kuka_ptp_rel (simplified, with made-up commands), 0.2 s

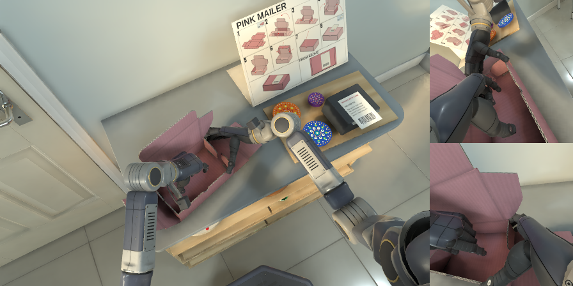R joints 29 29 -34 77 64 -69 13, 542 -58 51, -23 79 -57, 97 18 -14, 96, tips 22 -24 116, 21 120 114, 4 123 114, -12 118 115, -28 115 94. L joints 20 42 -47 81 55 -81 -41, 508 29 43, 0 1 -100, -29 96 1, 51, tips 15 -2 124, 15 -92 125, 6 -43 74, -10 -41 66, -22 -39 59. Torso joints 551. Base. Camera 166 83 915, 43 -17 -89, -46 -88 -6

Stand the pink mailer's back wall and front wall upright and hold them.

L: PTP_REL {A1 -0.22, A2 1.73, A3 0.89, A4 1.51, A5 0.81, A6 -2.32, A7 1.82}
L: GRIP(39.7)
L: SET_thumb({thumb_x -0.1, thumb_y -10.0, thumb_z 0.6})
L: SET_index({index_x 0.0, index_y 9.8, index_z 0.0})
